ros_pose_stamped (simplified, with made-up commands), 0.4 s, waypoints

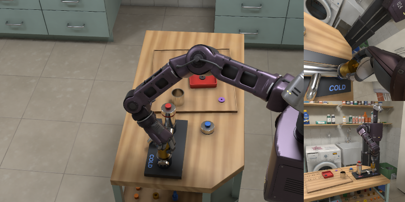R 470 -151 108, 0 1 -100, -96 28 1, 35, tips 12 13 105, 19 61 105, 5 60 105, -9 36 47, -19 35 43. Base. Camera 118 745 1319, 27 -64 -72, -94 -34 -6
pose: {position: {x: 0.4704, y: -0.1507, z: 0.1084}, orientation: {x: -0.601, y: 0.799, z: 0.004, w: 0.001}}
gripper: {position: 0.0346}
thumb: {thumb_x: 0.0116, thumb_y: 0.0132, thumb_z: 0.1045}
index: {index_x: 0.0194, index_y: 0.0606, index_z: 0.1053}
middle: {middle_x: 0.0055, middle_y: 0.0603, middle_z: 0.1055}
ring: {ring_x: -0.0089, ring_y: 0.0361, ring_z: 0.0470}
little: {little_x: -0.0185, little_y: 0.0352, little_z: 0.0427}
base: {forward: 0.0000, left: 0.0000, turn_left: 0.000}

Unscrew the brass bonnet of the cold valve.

pose: {position: {x: 0.4706, y: -0.1519, z: 0.1075}, orientation: {x: -0.602, y: 0.799, z: 0.001, w: 0.000}}
gripper: {position: 0.0428}
thumb: {thumb_x: 0.0117, thumb_y: 0.0075, thumb_z: 0.1045}
index: {index_x: 0.0189, index_y: 0.0655, index_z: 0.1054}
middle: {middle_x: 0.0053, middle_y: 0.0651, middle_z: 0.1057}
ring: {ring_x: -0.0086, ring_y: 0.0359, ring_z: 0.0470}
little: {little_x: -0.0180, little_y: 0.0345, little_z: 0.0425}
base: {forward: 0.0000, left: -0.0001, turn_left: 0.000}
